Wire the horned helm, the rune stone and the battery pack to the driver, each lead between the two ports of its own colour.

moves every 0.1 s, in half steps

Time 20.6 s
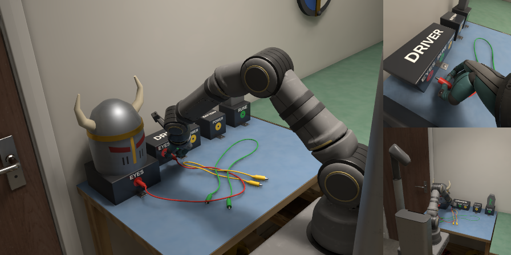C526 R476657514447583518570531565002t516528590i515548592m505538552e536569446

Rt503522485i505479483
hold
hold
R499498504495494497500
R496498507492488492500
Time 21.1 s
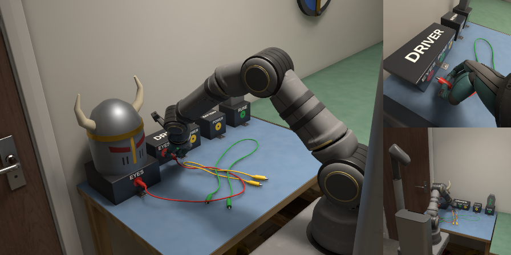C526 R476656514447583517569531565002t516528590i515547592m505538553e536569446

R493498512489484489500
R493500512489486491500
R493500512e504512524
R492500510
R491498511
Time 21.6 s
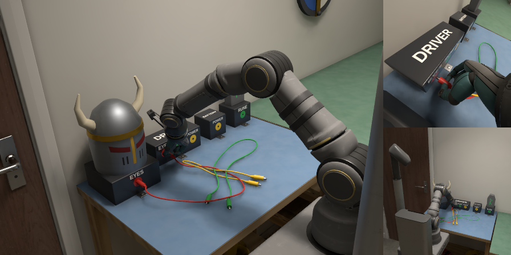C526 R474657516451587507566532569002t516529590i515547592m505538553e537571451

R492498510
R493498506
hold
hold
hold
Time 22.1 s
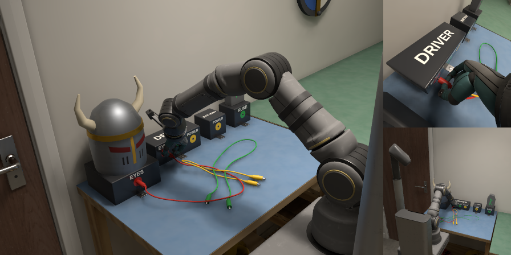C526 R473657517451587507566532569002t516529590i515548592m505538553e536572452

R493498504500500500500t503523484i506478481
R489498507500502500500t503524483i506477480
R484496511
R482496511
R484498509
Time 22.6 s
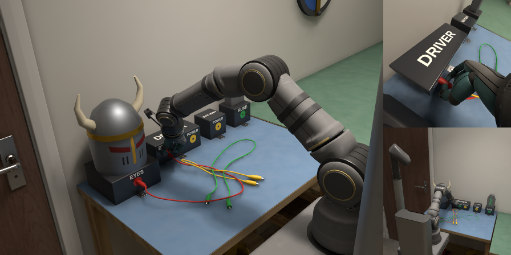C526 R472657518451587508567531568002t515529590i515548592m505538553e535574453

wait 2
R489498505
hold
Rt503519488i505481485
R493498504t501507497i502492496
R496498501t500499500i500501500
R500500500500500500500
R505498496t500498500i499501500
